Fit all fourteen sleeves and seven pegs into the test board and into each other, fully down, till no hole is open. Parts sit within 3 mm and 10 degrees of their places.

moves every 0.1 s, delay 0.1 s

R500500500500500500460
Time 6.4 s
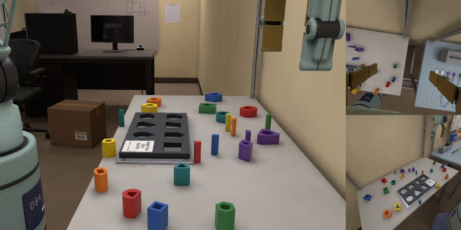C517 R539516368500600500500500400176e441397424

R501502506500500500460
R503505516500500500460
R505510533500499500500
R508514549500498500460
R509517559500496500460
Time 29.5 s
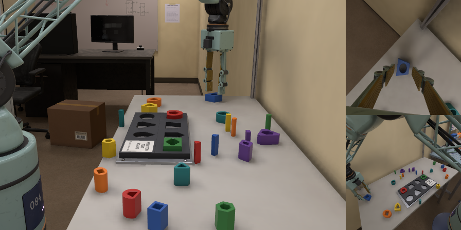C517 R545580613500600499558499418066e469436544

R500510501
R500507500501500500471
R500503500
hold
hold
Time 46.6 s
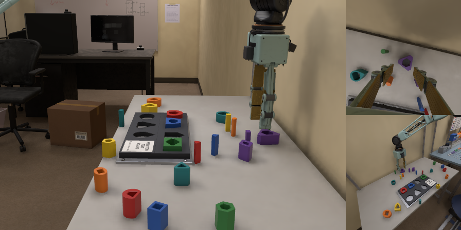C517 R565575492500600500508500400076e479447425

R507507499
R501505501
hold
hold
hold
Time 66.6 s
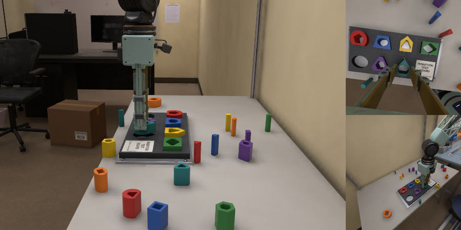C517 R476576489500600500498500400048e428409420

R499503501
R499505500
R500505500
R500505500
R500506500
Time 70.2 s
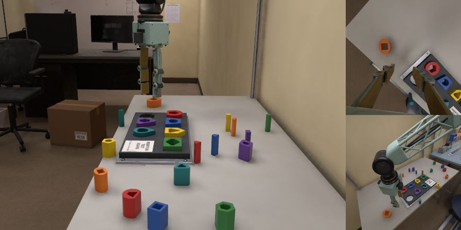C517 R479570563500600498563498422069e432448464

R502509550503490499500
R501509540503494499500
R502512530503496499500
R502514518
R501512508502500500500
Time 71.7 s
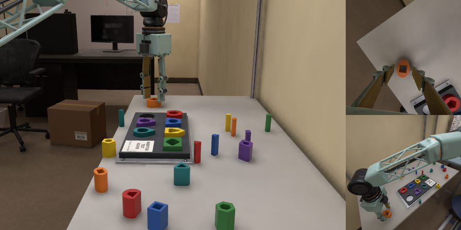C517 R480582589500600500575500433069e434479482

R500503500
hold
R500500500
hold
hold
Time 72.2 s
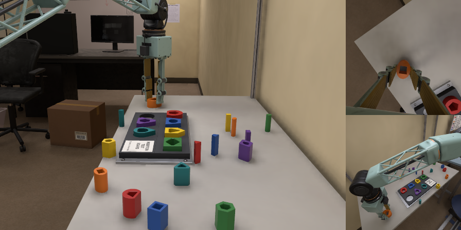C517 R480584589500600500575500433050e435480482

R500499500
R500493497
R500487492500499500500
R499484478501494500500
R498485464500488500500
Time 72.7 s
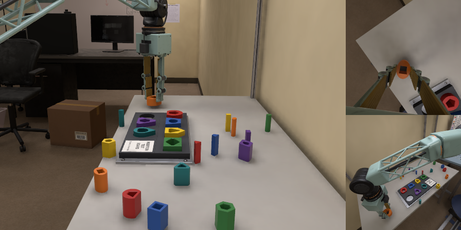C517 R480581586500600500576500435049e434476481

R497486453500482500500
R497487447499478500500
R497489445498476500500
R497490446498477501500
R497492451497479501500
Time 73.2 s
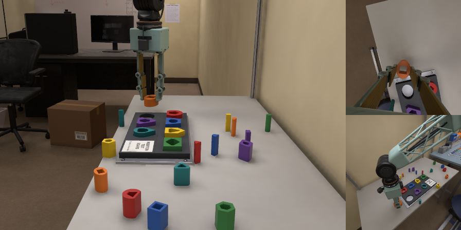C517 R479575560501600503595500467049e431446462

R498494456497481501500
R498497463497484500500
R499499468497488500500
R499502475498492500500
R500505481498496501500
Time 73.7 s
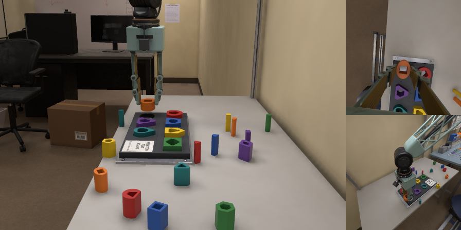C517 R477573539501600502600499497049e429430448

R500507490
R500507496
R500505499
hold
hold
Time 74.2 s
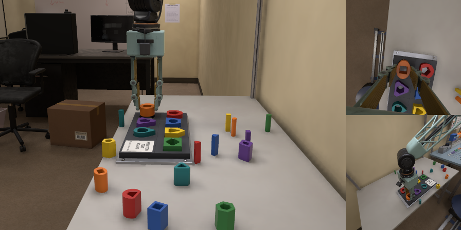C517 R477576535500600500600500499049e430429447

R500500500
R499502500
R499503500
R499504500
R500505500
R500506500
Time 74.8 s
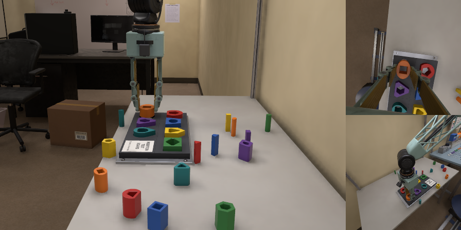C517 R477577535500600500600500499049e430429447

R500505499
R500505500
R500506500
R500506500
R500505500
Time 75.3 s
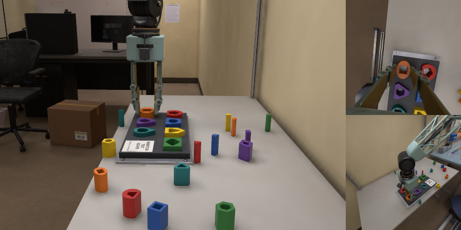C517 R477581535500600500600500499049e431430448

R500505500
R500504500
R500503500
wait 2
R500502500500500500515
R500500500500500500508
hold
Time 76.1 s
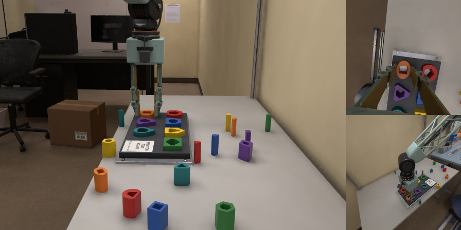C517 R477582535500600500600500499049e431431449

hold
R500499500
R500496500
R500489499
R499481495500500500486
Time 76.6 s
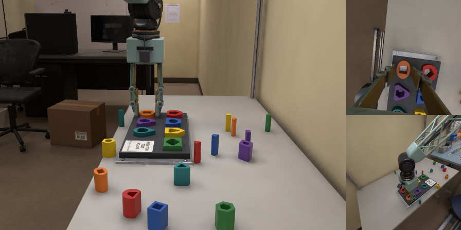C517 R477582535500600500600500499058e431431448

R494478477
R488479457500501500500
R484485443500502500500
R483492437499503500500
R482497435498503501500
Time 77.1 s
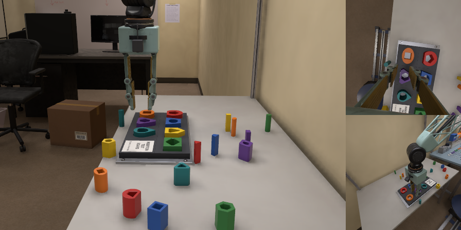C517 R473572519501600501600499497044e426417435

R482497435498503501500
R483498436498503501500
R483498436498503501500
R483498440497503501500
R485499446
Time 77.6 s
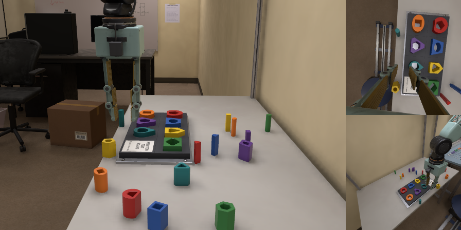C517 R463571484501600503600499492044e418401413

R488503457497501501500
R491506467497501501500
R495509480
R498509490
R499506498498500501500
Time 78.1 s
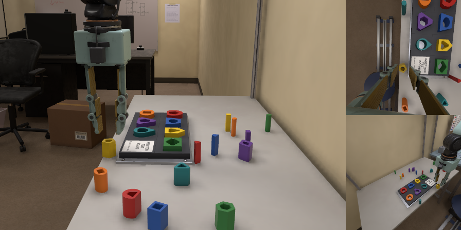C517 R457573463501600502599499489044e414396401

hold
R500500500
hold
R500501500
R500505500
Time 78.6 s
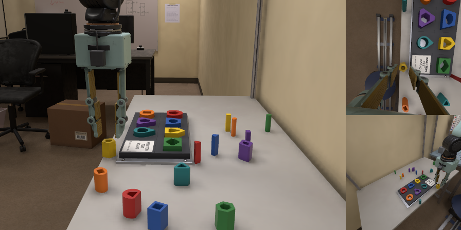C517 R457574463500600500599500489044e415396403

R500509500
R500512500
R500513500
R501510500
R500506500500500500480
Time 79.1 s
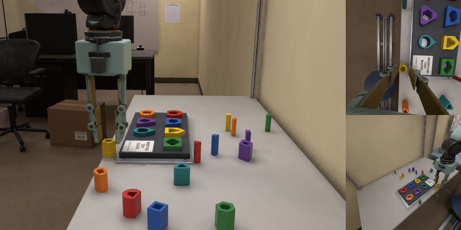C517 R457579463500600500599500489044e418398406

hold
R500501500
hold
hold
hold
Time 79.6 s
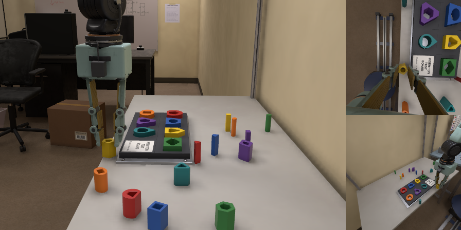C517 R457580463500600500599500489033e418399407

R500499500
R500490500
R501478502
R504462507
R510455517500499500500
R520468534499498501500
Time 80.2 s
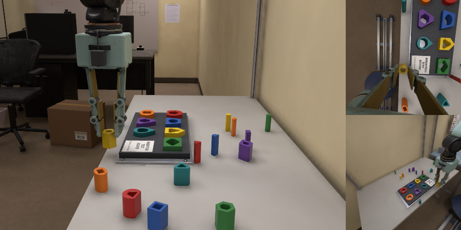C517 R458572464501600501599499489033e415396402

R530489550499498501500
R536502560499498501500
R536502560501498499500
R536502559503498498500
R536502559503497498500
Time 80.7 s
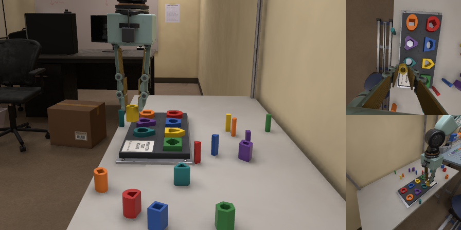C517 R473563489498600497600501493033e423404415

R535503558
R534503556502498498500
R531503551503498498500
R528502547503498498500
R524503540
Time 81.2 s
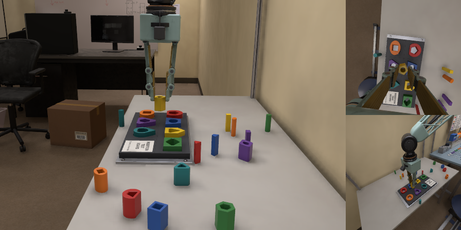C517 R491563518499600498600501497033e435421434

R520504534502499499500
R515509525
R510513517
R505513508
R502510502
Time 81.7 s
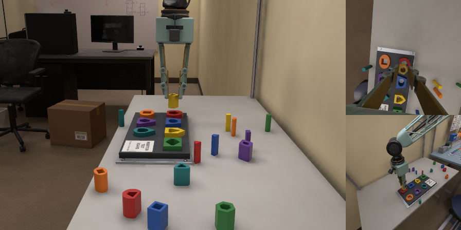C517 R500567534499600499600501499033e442434445

R500506500
hold
hold
hold
hold
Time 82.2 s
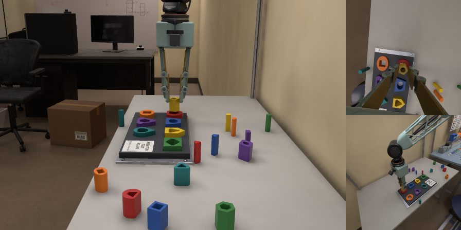C517 R501569534500600500600500499033e442434445

R500502500
R500503500
R500504500
R500504500
R500505500
R500505500
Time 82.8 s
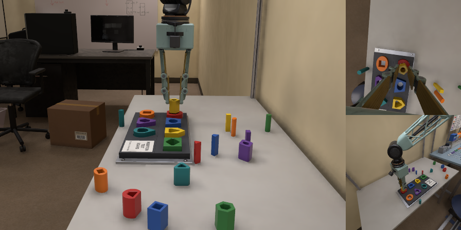C517 R501571534500600500600500499033e442435446

R500505500
R500505500
R500505500
R500505500
R500505500
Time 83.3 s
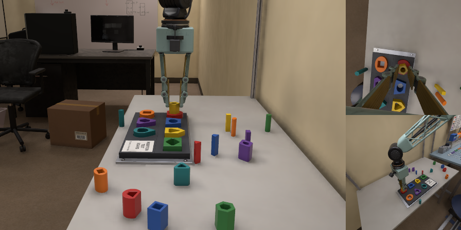C517 R501574534500600500600500499033e443436447

R500505500
R500506500
R499506500
R499505500
R500505500
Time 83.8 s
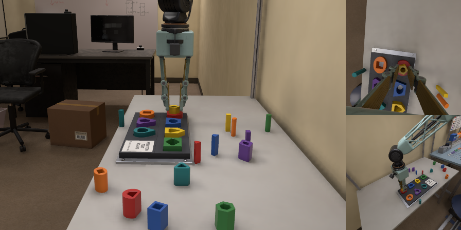C517 R501577534500600500600500499033e443437447

R500505500
R500505500
R500503500
hold
hold
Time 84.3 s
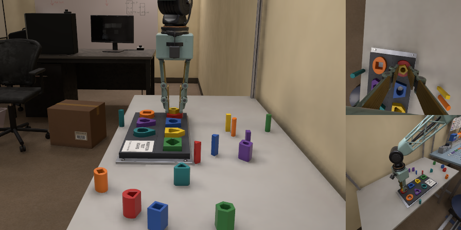C517 R500578534500600500600500499033e443438448

R500501500500500500514
R500500500500500500508
hold
hold
R500499500
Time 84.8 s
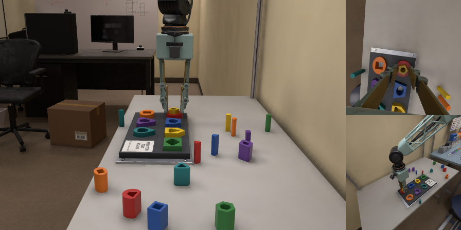C517 R500578534500600500600500499042e444438448

R500496500
R501488499
R503480496500500500512
R512474482
R522474465500499500500
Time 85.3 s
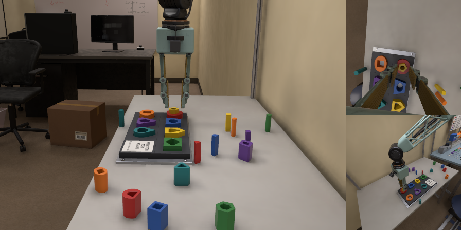C517 R501572533500600500600500499042e443435446

R531483451500498500500
R535493445500497500500
R537500443499496501500
R536500443499496500500
R536501443499497500500
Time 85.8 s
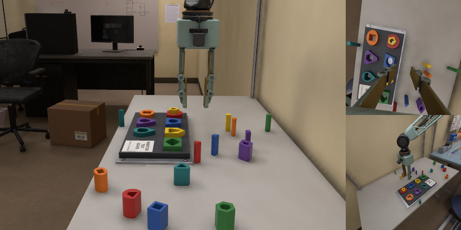C517 R519567506500600501600500504054e449425429

R536500442499497500500
R537501442498496500500
R536501444498496499500
R534502448498497499500
R530504453498498499500
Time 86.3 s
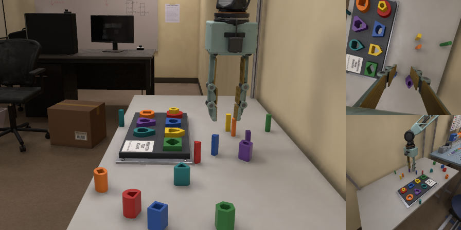C517 R538567475500600502599500511054e458421413

R524510463
R517513473
R510515486
R504512494
R501507499
